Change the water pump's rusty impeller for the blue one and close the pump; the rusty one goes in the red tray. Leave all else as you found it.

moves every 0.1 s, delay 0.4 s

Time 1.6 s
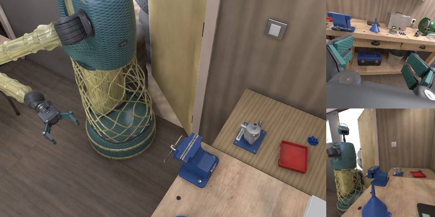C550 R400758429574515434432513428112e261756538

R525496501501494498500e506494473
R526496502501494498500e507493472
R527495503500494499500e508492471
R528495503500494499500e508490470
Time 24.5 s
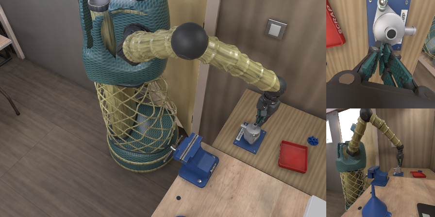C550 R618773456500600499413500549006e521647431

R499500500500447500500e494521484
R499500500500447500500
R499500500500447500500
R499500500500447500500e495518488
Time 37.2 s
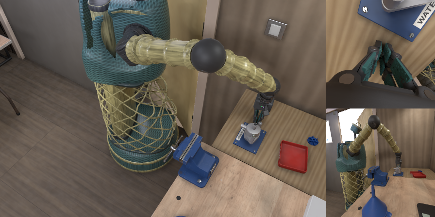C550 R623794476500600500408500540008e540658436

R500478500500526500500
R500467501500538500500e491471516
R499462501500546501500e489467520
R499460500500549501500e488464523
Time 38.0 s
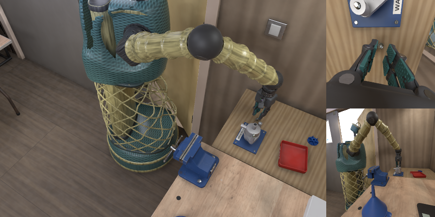C550 R622777476500600500459500591024e534643445

R496465491500546501500e487471529
R495474487500540501500e488477524
R493482483500536501500e490483518
R489485477500539501500e490484518
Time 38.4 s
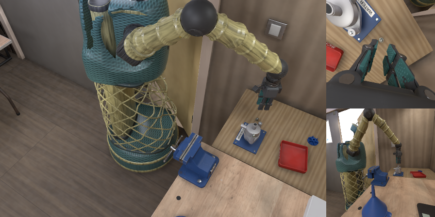C550 R622762475501600500523500597024e528627458

R487484471500545500500e489482521
R486483468499548500500e491483524
R486482468499549501500e493484526
R486482468500550501500e496486527
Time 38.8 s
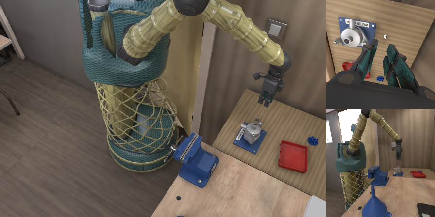C550 R620751469500600500574500567024e523619467

R486483468500549500500e499488527
R487484470499546500500e501491525
R488486474499541501500
R491494480500533501500
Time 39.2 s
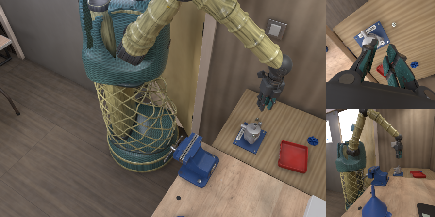C550 R614744455500600500600500500024e520612477

R494504486500526500500
R496518490499531500500
R497529493499540501500e531511520
R498536496500546501500
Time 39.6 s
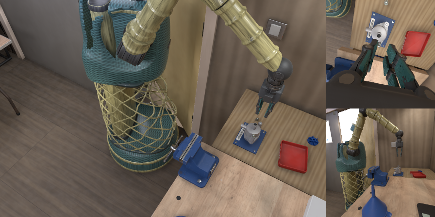C550 R608737443500600500579500439024e521609486

R498539497500549500500
R498539498499549500500
R499537500499548500500e539523521
R500535500499542500500e533522514
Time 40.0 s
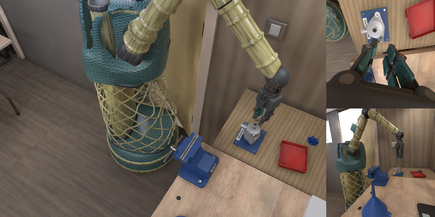C550 R607746439500600500538500407024e533613493

R499532499500532500500e531523516
R499525500500518500500e526521516
R500516501e515513508
R500507501
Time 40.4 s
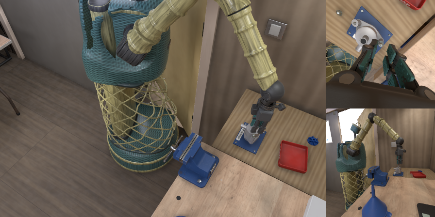C550 R606765438500600500461500408024e549623502

hold
hold
hold
R501499501500500500476
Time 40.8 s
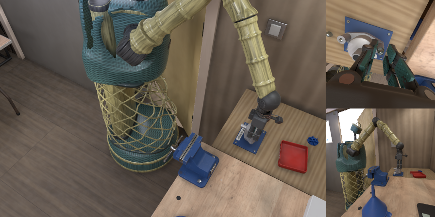C550 R606773438500600500446500416024e557629506

hold
hold
R500500501500497500500
R500500501500485500500
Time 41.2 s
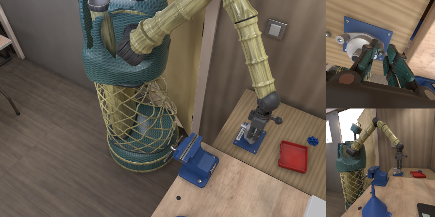C550 R606773438500600500447500415024e557629506

R500500501500471500500
R500500501500461500500
R500500501500455500500
R500500501501450500500e476491462
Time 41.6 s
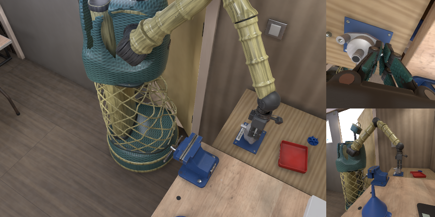C550 R606773438500600500450500413006e556629504

R500500501501446500500
R499500501502444500500
R500500501502444500500
R500500501501444500500
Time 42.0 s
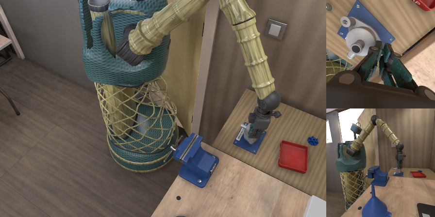C550 R606773437499600499508499400006e548625493

R500500501501444499500e474502456
R500500501501444500500
R500500501501444500500
R500500501501444500500e473510455
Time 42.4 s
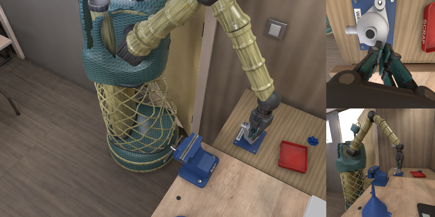C550 R606773437499600499579500438006e538624477

R500500501501444500500
R499500501502444500500
R500500501501444500500
R500500501501445500500e475521458
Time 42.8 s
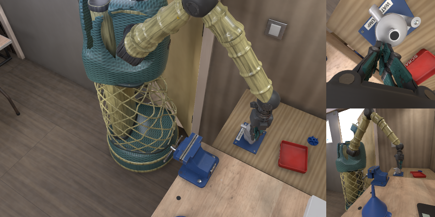C550 R606773437500600499596501528006e528626460

R500500501501444500500
R500500501501445500500
R500500501501444500500e479526464
R500500501501444500500
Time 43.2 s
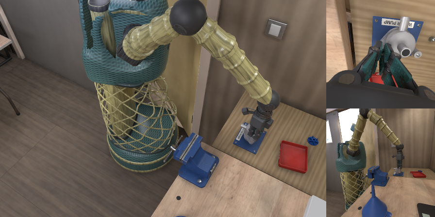C550 R606773437500600499552501585006e518633443

R500500501501445499500e481528469
R500500501501444499500
R500500501501444500500e485527474
R500500501500444500500
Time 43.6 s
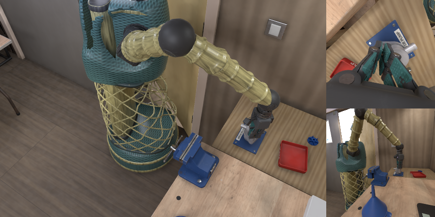C550 R606773437499600499462501593006e510643429

R500500501500445499500e488524480
R500500501500445499500
R500500501500446500500e491521485
R500500501500447500500
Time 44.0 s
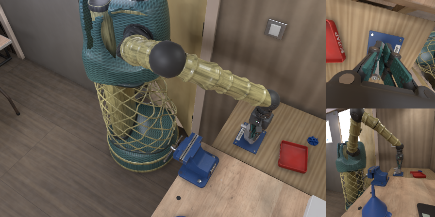C550 R606773437499600500410500544006e504653419

R500500501500447500500
R500500501500447500500e493517489
R500500501500447500500
R500500501500447499500e492525486
